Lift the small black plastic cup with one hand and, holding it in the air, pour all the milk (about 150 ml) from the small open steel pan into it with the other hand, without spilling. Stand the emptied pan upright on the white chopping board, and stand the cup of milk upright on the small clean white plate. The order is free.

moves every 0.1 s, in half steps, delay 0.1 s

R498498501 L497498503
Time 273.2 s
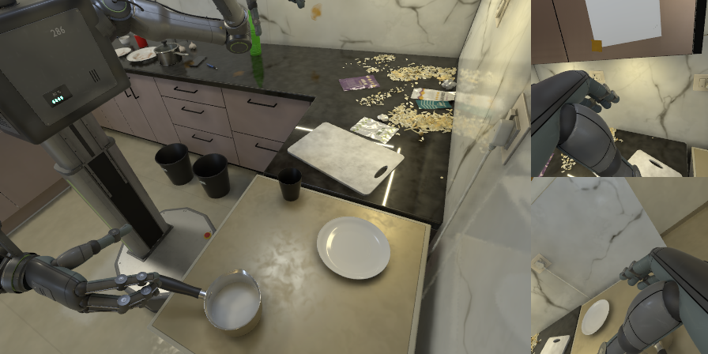C544 R430606315573532560562505422114t518487647i525624648m505625649r485625645l467623622e298628315 L506555463543578455410539481114t518513647i525376648m505376649r485375645l467377622e466588540

R498502501 L497502503
R498514501e506518500 L498514501e500522494
R498532501e504536502 L498532501e500540494
R498552501e504554505 L498552501e498560494
R498562501e504562507 L498562501e496568495
R497562500e502562506 L498562501e496570495
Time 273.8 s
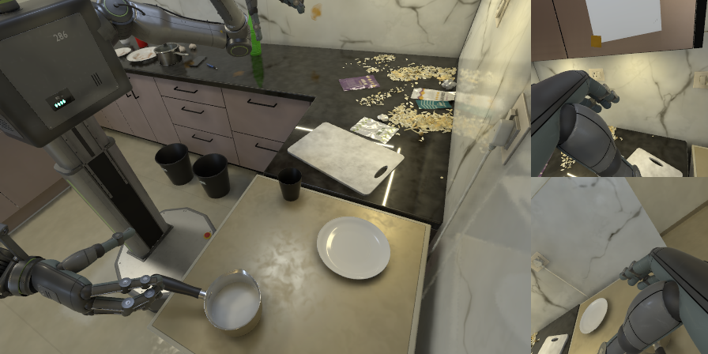C544 R431612315573532560562505422114t518487647i525624648m505625649r485625645l467623622e298635315 L506561463543578455410539482114t518513647i525376648m505376649r485375645l467377622e465595540

R496558501e503560503 L496558501e498566494
R496556501e504558502 L496554501e499562496
R498552501e506556500 L496552501e500558494
R498548501e507554499 L498548501e502556496
R498538501e508548493 L498538501e506546495
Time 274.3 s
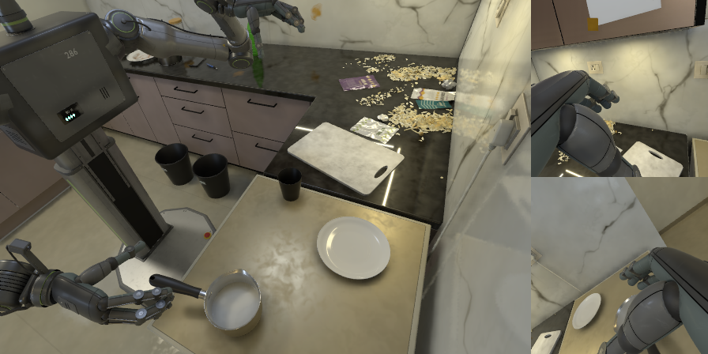C544 R430625315573532560562505422114t518487647i525624648m505625649r485625645l467623622e298646316 L506573463543578455410539482114t518513647i525376648m505376649r485375645l467377622e465607540

Re506532492 L498522501
hold
hold
hold
hold
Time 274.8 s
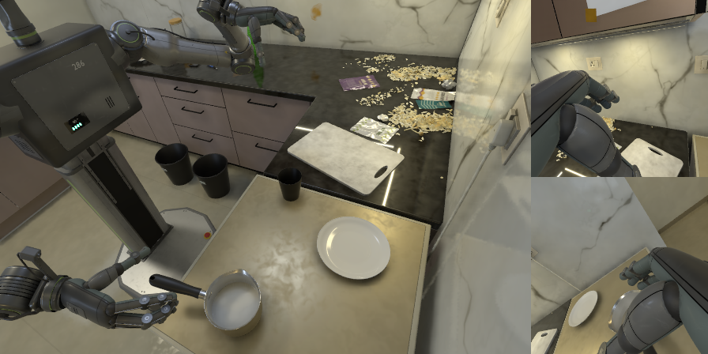C544 R430629315573532560562505422114t518487647i525624648m505625649r485625645l467623622e298650314 L506577463543578455410539482114t518513647i525376648m505376649r485375645l467377622e466610539

hold
hold
Rt500499500i500502499
Rt500491497i500511495m500506497r500503499
Rt498482491i500519490m500513492r500511494l499506496
Rt500475484i500528479m500523484r500523485l499513490
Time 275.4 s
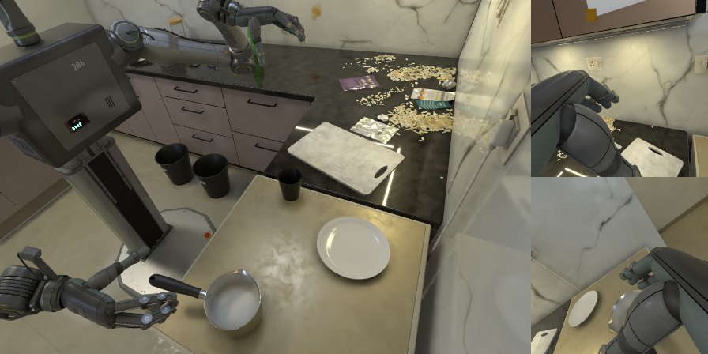C544 R430629315573532560562505422114t517479644i525630646m505630646r485629643l466624622e298650314 L506577463543578455410539482114t518513647i525376648m505376649r485375645l467377622e466610539

Rt504477483m500522483r500523482l497522481
Rt503486486i500513486m500513488l497523478
Rt500494494i500506493m500508492l497516483
Rt500499498r500505495
hold
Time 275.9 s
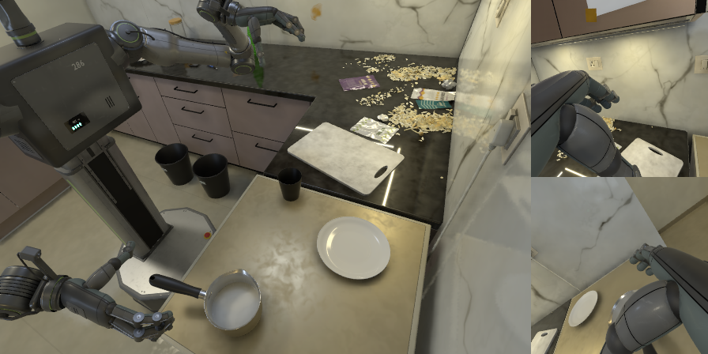C544 R430629315573532560562505422114t519456627i525654626m505654627r485653625l463649599e298650314 L506577463543578455410539482114t518513647i525376648m505376649r485375645l467377622e466610539

hold
Rt498501498i500499501r500499501l501499502
R500500500496500501500t498504502i500495504m500496504r500495505l501497504 L497502497500502500500t500497501i500504501m500504500r500504500l500503501
R506504500491500502500t499502501i500498501m500499500 L496506493500504500500t500495501i500505501m500505500r500505500l500503502
R516504500481500503500t500507505i500496502m500497501 L497518484498510501500m500505500r500505500
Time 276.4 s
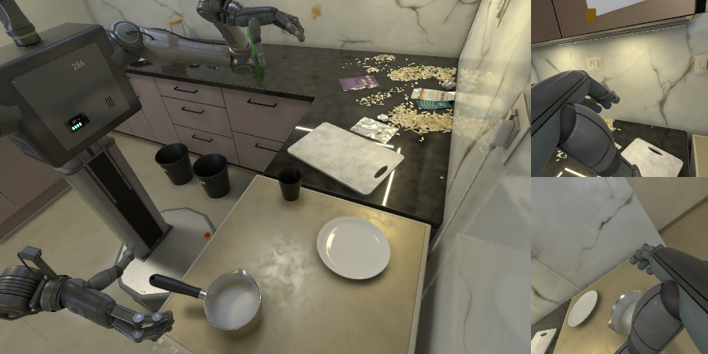C544 R431629315573533560562504422114t518459627i525651628m505652629r485651626l464646602e299650315 L506578463543578454410539482113t518510648i525380649m505379649r485378645l467380624e466611539

R525504502474502504500t500502501i500498502m500498502 L495532475498514501500t500496501i500502500m500501500l500501501
R541502505466502506500t500502501i500499501m500500501 L494554466497518505500t500492502i500505501m500502500
R552500508461502507500t500507505i500496503m500497502 L493576458497522508500t499500500i500500499m500501500
R566496509455504509500t500501501i500500501m500499502 L491596453495526512500t500502499i500499499
R577496510454506511500t500503502i500499501m500499501 L490614448492526515500i500497499
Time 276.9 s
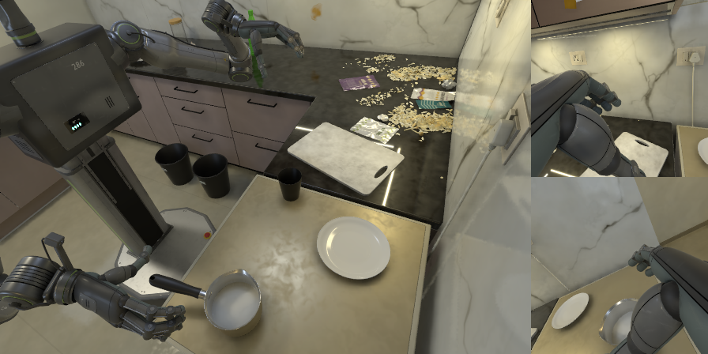C544 R439631315572549549562488422114t518465632i525647631m505649630r485650627l464646603e312655319 L505589455533579448406535494106t518506649i525383649m505381649r485380645l467381624e461621538

R583498511452506515500t500497498i500502500m500500501 L487624445487526519500i500499500
R586500511453508519500t500498498 L487632442484524521500
R583506511456508525500 L490634443481522521500
R580512510458510531500 L490636443480520523500
R574520510460510537500 L494638444476516524500
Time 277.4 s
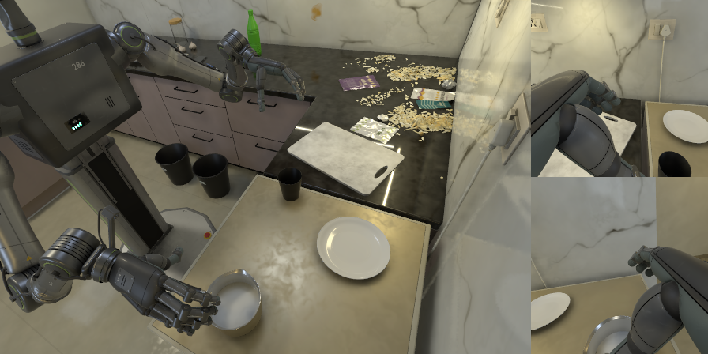C544 R456633316565571526561472426114t518462629i525650631m505650631r485650627l464646603e340658331 L502616443512577437403521507108t518507648i525381649m505381649r485380645l467381624e446643534

R567528511461510544500 L499638443474512525500
R556538513464508550500 L506636445473508523500
R540544513466508556500 L510632444473504521500
R523548512472508556500 L513620447474502519500
R508548509476506555500i500500499 L512606450477498517500
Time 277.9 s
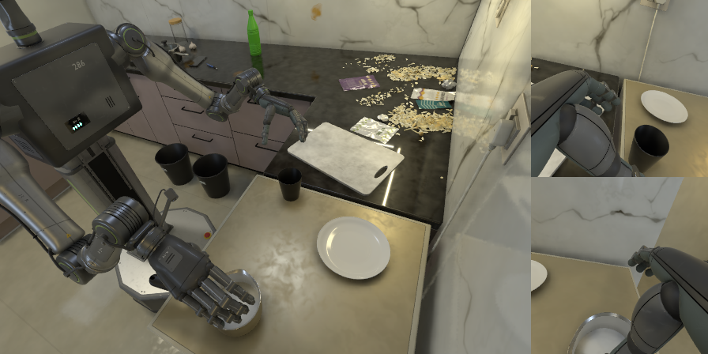C544 R467642317537593503566476429114t518462629i525649631m505649631r485650627l464646603e365654346 L503643431495564424401507512108t518507648i525381649m505381649r485380645l467381624e429660525

R494546505481506548500 L511584454480498514500
R484542503484504540500 L507566459485496510500
R482534500489504530500 L504542468490498506500
R483524499494502521500 L500526476493498504500
R489514499
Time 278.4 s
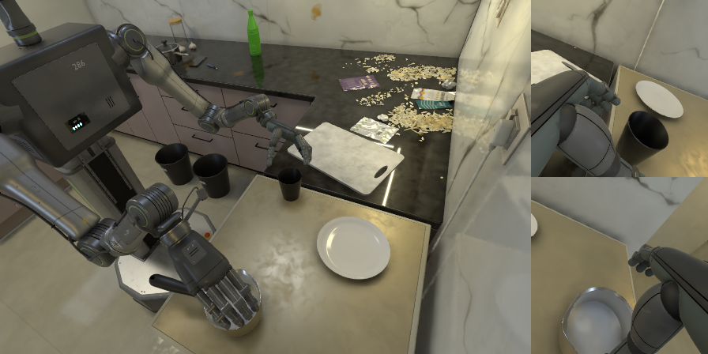C544 R464650317510599493569488428114t518462629i525649630m505649631r485650627l464646603e373652354 L505656422492555417401500510108t518507648i525381649m505381649r485380645l467381624e422665518

hold
L497500497
hold
hold
hold
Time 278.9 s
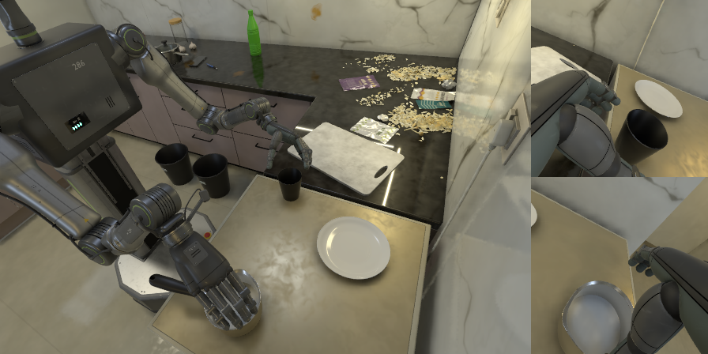C544 R463651317508599492569489428114t518462629i525649630m505649631r485650627l464646603e373652354 L505657421492555417400500510108t518507648i525381649m505381649r485380645l467381624e421666517

hold
R496496498 L496496501
L496494501
hold
L497496500
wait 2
R500504500 L499504493t500496500i500504500m500504500r500504500l500503501
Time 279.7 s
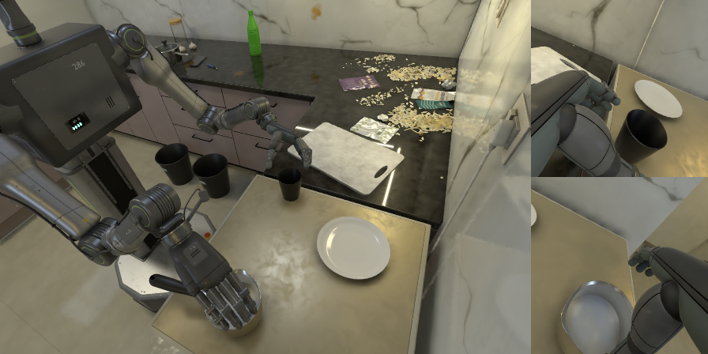C544 R463651317508599492569489428114t518462629i525649630m505649631r485650627l464646603e373652354 L505657422492555417400500510108t518507648i525381649m505381649r485380645l467381624e421666517

R503512500 L498510483t500494500i500506500m500505500r500505500l500504502
R506528500 L500522466m500505500r500505500l500502501
R507544502 L499532453t500494501i500503501m500502500r500503500l500502501
R506562500500498500500 L497538442t500499500i500501500m500501500
R504570502 L496540440i500500499
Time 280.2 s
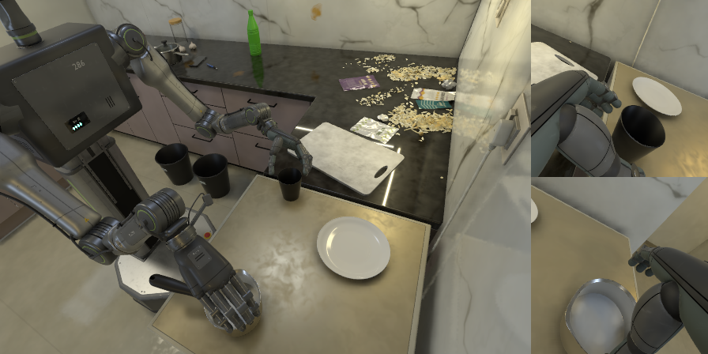C544 R464658317508599492569489429114t518462629i525649630m505649631r485650627l464646603e372654356 L505662415492555417401500510095t518500648i525388650m505387649r485386645l467385627e419668509

R502572499 L495532449i500499500
R500566500 L494524463i500499500
R499550498 L495512478
R498534501
R498518501
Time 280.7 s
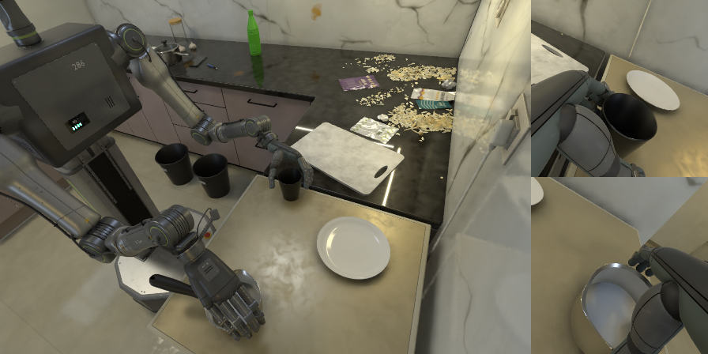C544 R465670317508599492570489429114t518461629i525649630m505649631r485650627l464646603e368658359 L504667407492555417400500510096t518501648i525387649m505387649r485387645l467385627e416669501

hold
R499504498t500501501
hold
R497500500
hold
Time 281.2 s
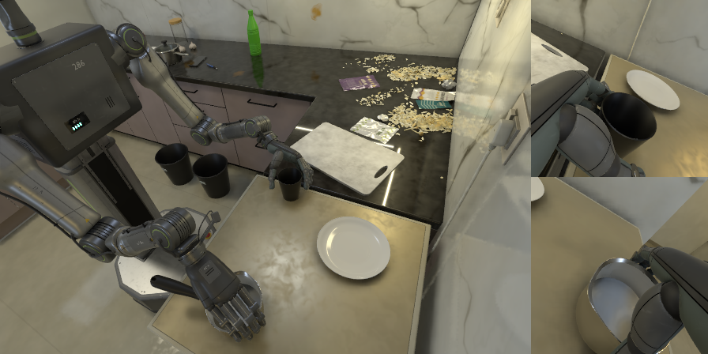C544 R465671317508599492570489429114t518462629i525649630m505649631r485650627l464646603e367658360 L504667407492555417400500510096t518501648i525387649m505387649r485387645l467385627e416669501

hold
R498494501i500499501m500498501r500498502l501498502 Lt500498500i500502500m500502500r500502500l500498499
R498490501i500495505m500495505r500494505l502495506 Lt500495500i500505500m500505500r500505500l500501500
Ri500492507m500492507r500491507l502492508 Lt500491500i500508500m500508500r500508500l500504502
R497492500i500499501m500490509r500490508l501491509 Lt500490500i500510500m500510500r500510500l501506503
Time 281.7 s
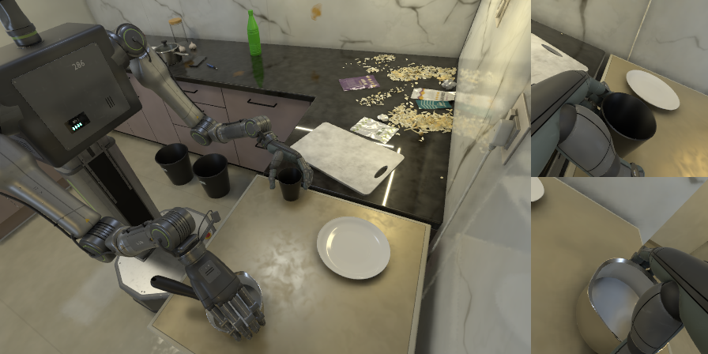C544 R465671317508599492570489429114t518462629i525647633m505645636r485645632l466641609e368658360 L504667407492555417400500510086t518496648i525392649m505392649r485392645l467386627e416669501

Ri500502498m500489508r500489508l501490508 Lt500489500i500511500m500511500r500511500l501508503
Rm500489508r500489508l500490508 Lt500489500i500511500m500511500r500511500l501508502
Rt500503502i500496502m500499499r500499500l500499500 Lt500499500i500501500m500501500r500506500l500509501
Rt500512508i500490506m500499498r501501499l500503498 Lt500491500i500505500m500502500r500505500l500510500
Rt500520512i500486507m500498498r501503498 L500498500t501480497i500510499m500504499
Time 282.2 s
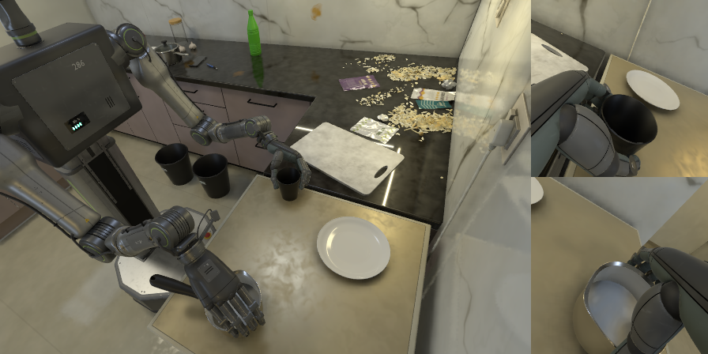C544 R465670317508599492570489429114t518464631i525644635m505637641r485638637l466632616e368658360 L504667407492555417400500510066t518486648i525402649m505402649r485405645l468401630e416669501

Rt500520511i500489505m500494501r501496501 Lt501471495i500516498m500508498l500504500
Rt499516507i499488505m500491502r501493502 Lt502474495r500504500
Rt499511505i499486507m500489504r500493502l500496503 Lt501474496i499518498m500510499l500504500
Rt499511505i499487507m500489505l500495504 Lt501476496
Ri499487506m500490504r500498501 Lt501477496i499517498
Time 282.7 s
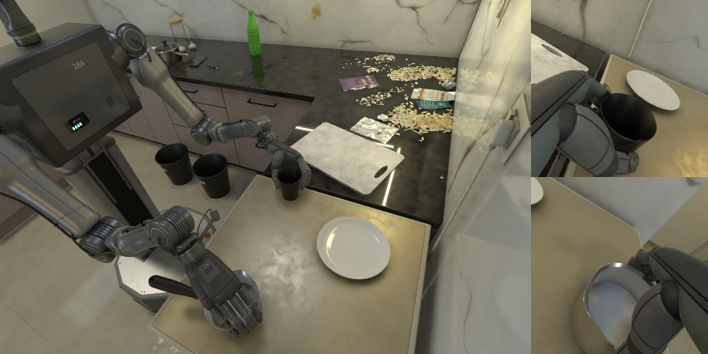C544 R465669316509599492570488429114t517479642i525636639m504632643r485633639l467631617e368658359 L504667407492555417400500510061t518482648i525404649m505403649r485407645l468407630e417669501

Rt501513504i499486506m501489504l500496503 Lt501478496i500515498m500508498r500504499
R498506501t502514503i499486506m501489503r500499501l500496503 Lt500480497i500514499m500507499
R498502501t502514503i499485506m501488503r500501500l500496503 L499494498t500481497i500513499r500503500
R498494501t501515504i499485506m501488503r500501500l500497502 L499490498m500506499
R498480501 L499482498t500482498i500512499
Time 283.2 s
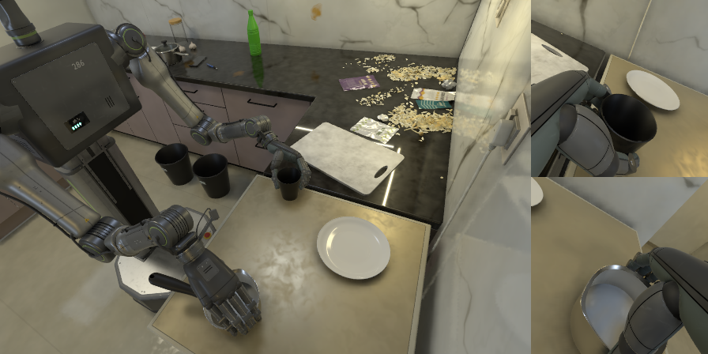C544 R465669317509599492570488429114t519486643i525634642m504629646r485632639l467624622e368658359 L504666407492555417400500510061t518483648i525404649m505404649r485408645l468408630e417669501

R498464501 L497476500
R502444506500496500500t499511502i498484505m501488502r500499500 L496464498
R510426512498490501500 L495452494
R529414528498478501500 L492444478t500482498i500511499
R548402546498464501500 L489442462500498500500
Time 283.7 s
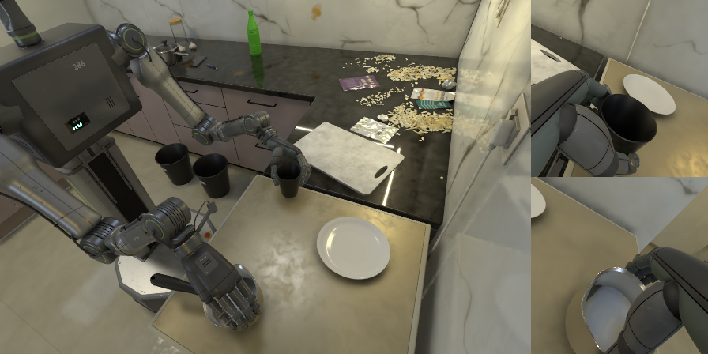C544 R467659318508599493573489433114t520487644i525630644m504627648r485632639l467624622e372654357 L504659406492555417400500510061t518483648i525404649m505404649r485408645l468408630e419668500

R561406561500454503500t497509502i500488504m501488502r500501500 L484448448
R566410567500450503500 L482452439
R566416570500448503500 L479458436500498500500
R564420572498448501500t496510501m501488501 L480462433
R561422568497448500500 L478468432499498498500
